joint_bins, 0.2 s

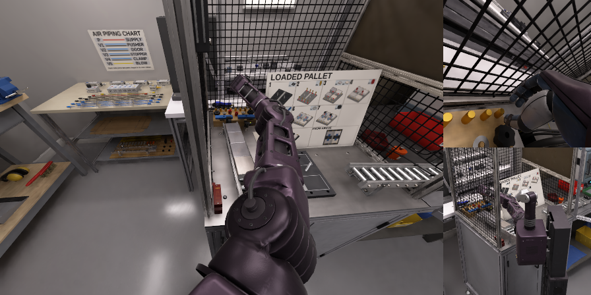R joints 55 80 -43 46 28 -73 69, 320 -787 82, -5 -27 -96, -17 -94 28, 20, tips 13 23 105, 20 56 105, 5 55 105, -8 34 55, -18 33 50. Torso joints 622. Base. Head -60 43. Camera 91 -76 449, 36 -63 -68, -87 -50 0

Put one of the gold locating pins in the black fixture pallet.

137 117 129 104 119 141 119 45 128 132 127 128 127 128 128 125 127 128 128 128 128 128 128 128 128 128 128 128 128
